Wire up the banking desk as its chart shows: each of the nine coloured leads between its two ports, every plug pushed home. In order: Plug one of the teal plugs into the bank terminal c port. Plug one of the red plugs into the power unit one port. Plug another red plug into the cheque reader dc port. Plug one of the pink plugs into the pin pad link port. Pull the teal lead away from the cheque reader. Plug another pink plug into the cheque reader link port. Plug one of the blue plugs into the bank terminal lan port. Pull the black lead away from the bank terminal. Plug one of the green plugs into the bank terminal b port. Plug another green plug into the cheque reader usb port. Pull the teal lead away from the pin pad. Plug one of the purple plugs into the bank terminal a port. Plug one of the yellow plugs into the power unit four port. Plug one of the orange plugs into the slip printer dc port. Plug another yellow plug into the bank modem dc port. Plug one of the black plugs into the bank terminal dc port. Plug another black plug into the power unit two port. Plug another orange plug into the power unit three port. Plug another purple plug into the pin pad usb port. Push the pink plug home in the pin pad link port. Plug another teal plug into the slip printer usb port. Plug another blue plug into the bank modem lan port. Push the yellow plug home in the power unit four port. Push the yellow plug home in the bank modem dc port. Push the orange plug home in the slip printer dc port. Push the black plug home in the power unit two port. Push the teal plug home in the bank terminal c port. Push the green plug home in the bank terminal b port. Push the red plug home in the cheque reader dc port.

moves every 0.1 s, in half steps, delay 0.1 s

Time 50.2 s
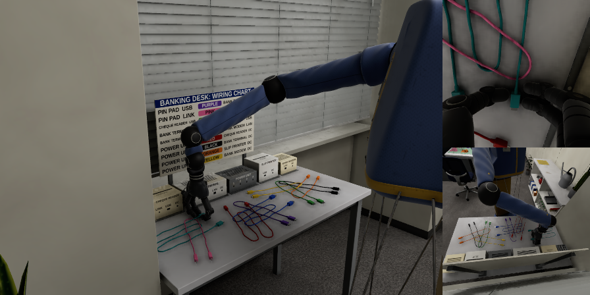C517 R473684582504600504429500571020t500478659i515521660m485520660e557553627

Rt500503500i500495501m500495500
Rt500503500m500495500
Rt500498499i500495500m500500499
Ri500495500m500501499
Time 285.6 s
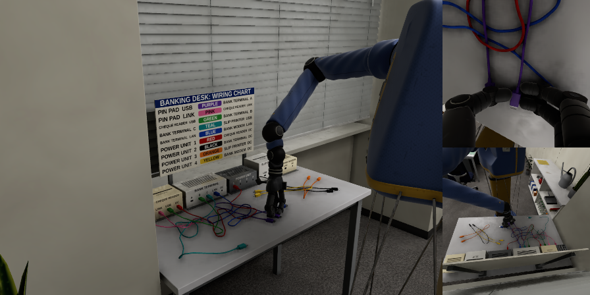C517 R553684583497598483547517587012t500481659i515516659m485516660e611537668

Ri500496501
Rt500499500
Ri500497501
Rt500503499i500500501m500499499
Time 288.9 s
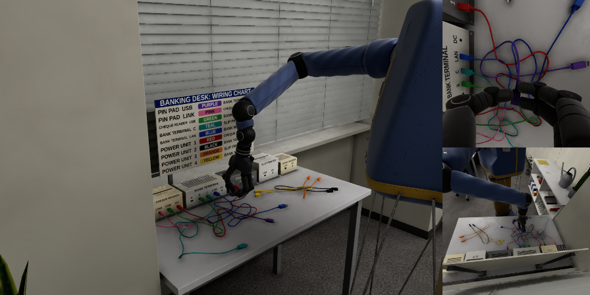C517 R510659588485599507567516428007t500483659i515511660m485515660e588531657

R448506503500568500500
R446506502500568500500t500514492i500489494m500488494e444512458
R446508502500570500500i500490495m500486493e434490451
R445510504503570500500t500513492m500483491e432488447
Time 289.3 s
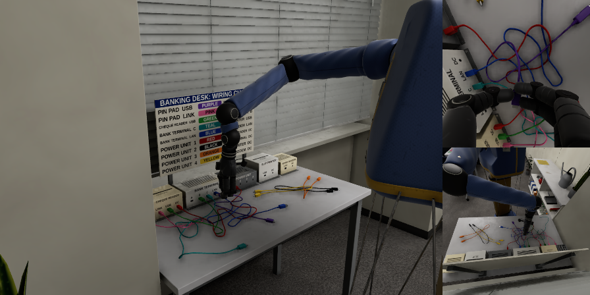C517 R499661589490599513523515404002t500485658i515503656m485517661e576533649

R446512502502570501500i500497499m500480489e437486448
R448516503502570501500e442502447
R446516505502568501500e453514452
R449522504500564500500e451512448
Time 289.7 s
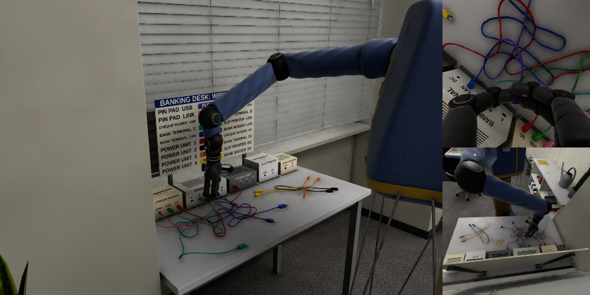C517 R487664591499598517471516406000t500487657i515500655m485518663e562531638

R452528507500558500500e457518450
R456526509502548501500t500512494i500497499m500479487e468526459
R464530515502534501500e478534469
R472530521500518503500e484532478
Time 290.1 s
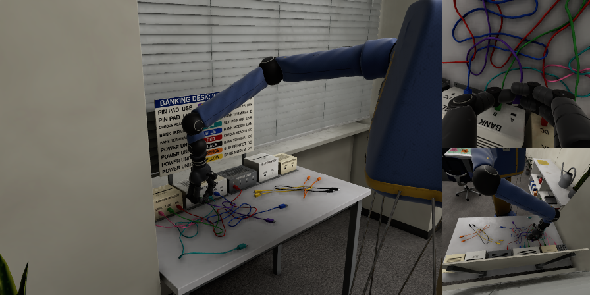C517 R476670593507598516434516427000t500487657i515500655m485518663e553534628

R475524526
R480518523502502501500
R488512513
R492506504
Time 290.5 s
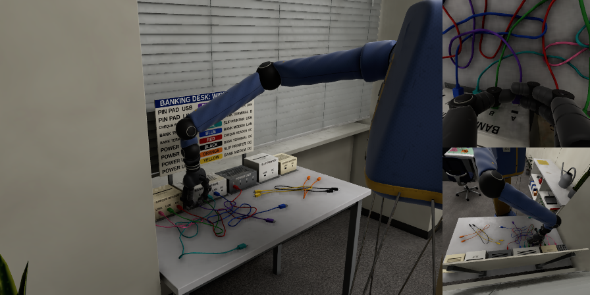C517 R470676598508598516428516433000t500487658i515500656m485518663e551539624

Rm500478486
hold
hold
hold
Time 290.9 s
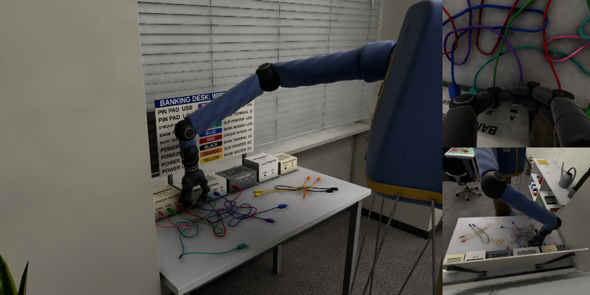C517 R469678599508598516428516433000t500487658i515500656m485518663e550540623

hold
R507496490
R513494482
R514486481
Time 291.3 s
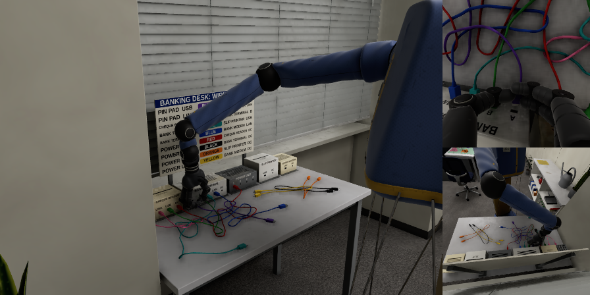C517 R470678598507598516428516433000t500487658i515500656m485518663e550540624

R515476484500498500500t500511494m500477485
R515470486500492500500
R519470492499482502500
R528478493497466500500
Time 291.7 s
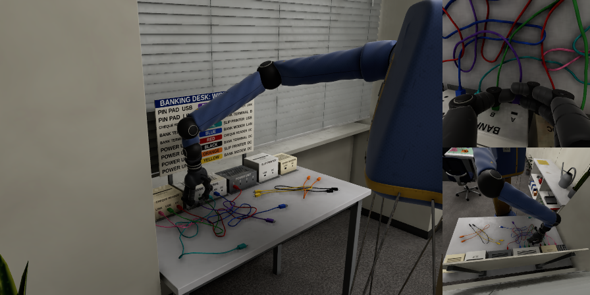C517 R473674595507598516429516431000t500487659i515500656m485518663e552537626

R540488493497452500500e524478531
R550496490497440500500e529476534
R556498489497432500500e538472543
R558498489497430500500
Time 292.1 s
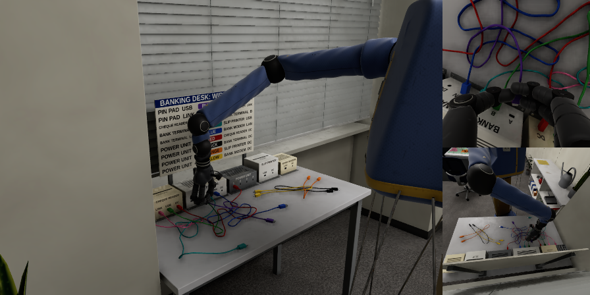C517 R480671594501599516456514411000t500487659i515500656m485517663e558531633

R557496488497430500500
R556494489496430499500
R558500489497430498500e538480533
R557498488497430498500e538478533
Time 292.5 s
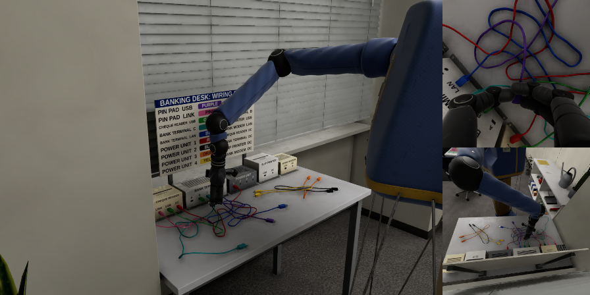C517 R492671592493599512507513401000t500487659i515500656m485517663e566526642

R554496488496430499500e537476530
R556500489495430496500
R554494491497430498500
R556498489497430498500
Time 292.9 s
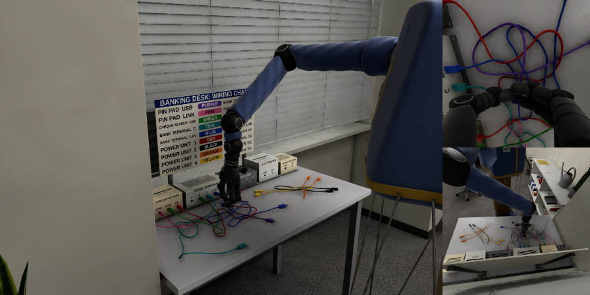C517 R504671590490599505556510418000t500487659i515500656m485517663e574520649

R558498489498428496500e551518536
R556496489498428496500e558532539
R556498489498430496500t500511494m500477484e548530529
R553498490500430497500e533508520
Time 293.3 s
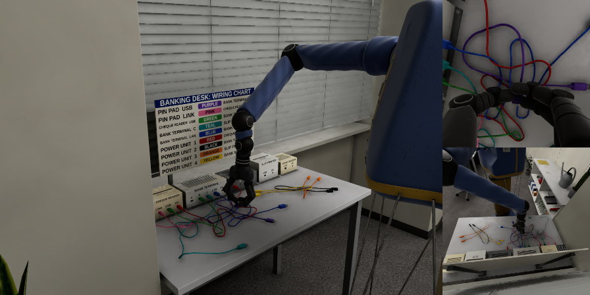C517 R516671588491600498590507458000t500487659i515500656m485517663e584522656

R556502489501430496500e524500515
R552496487501430496500e528512516
R555498486501430496500
R556498489501430496500
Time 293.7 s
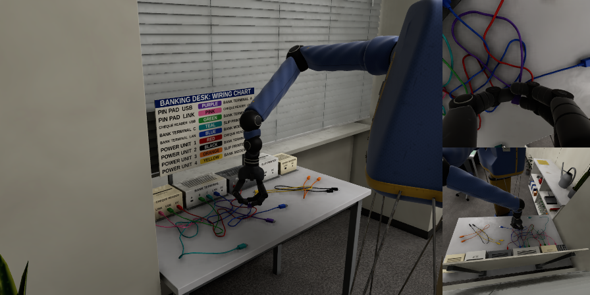C517 R528671586495600494600505509000t500485661i515499655m485516661e590524659

R554498488501430496500t500514491m500480488e514504508
R554498488502430497500t500517488m500485492e518516509
R554498488502430497500t500518486i500496499m500497506e512508507
R550498490502434497500t500517487i500494498
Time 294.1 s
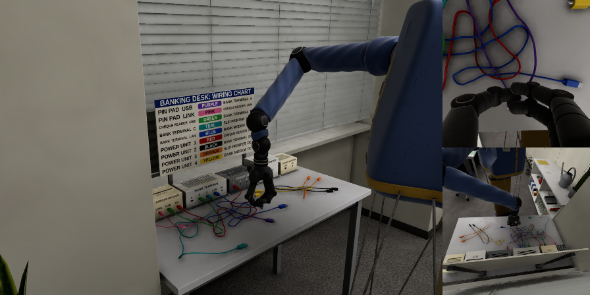C517 R540672584501600494582503557000t500488661i515500655m485498647e593525661

R546498489502440497500m500501509e508510503
R537500490503452500500t500518486i500493497m500501508e518528506
R532506491501464498500i500492497m500500508e514524505
R521516496501476498500e503518500
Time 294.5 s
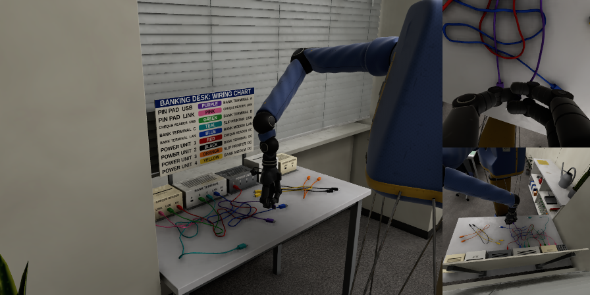C517 R549672582504600497549501587000t500489662i515500656m485495647e595527662

R511520496501486498500t500518486m500501507
R505524496m500501506
R501524496500498500500t500519485
R502524497m500500506
